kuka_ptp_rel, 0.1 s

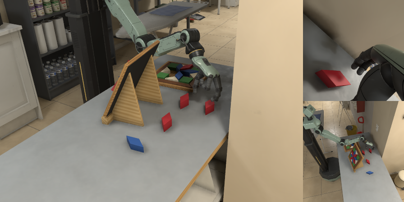R joints 17 46 71 -9 -77 -13, 803 -260 84, -5 -28 -96, 98 -19 0, 84, tips 19 5 149, 31 111 150, 8 106 150, -14 49 80. Torso joints 556. Base. Camera 1323 -1398 755, -51 71 -49, 83 56 -5

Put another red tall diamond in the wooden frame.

PTP_REL {A1 0.86, A2 0.37, A3 -1.93, A4 2.84, A5 1.38, A6 2.71}
GRIP(66.0)
SET_thumb({thumb_x -0.1, thumb_y 3.3, thumb_z 0.0})
SET_index({index_x 0.0, index_y -3.4, index_z -0.3})
SET_middle({middle_x 0.0, middle_y -3.6, middle_z 0.0})
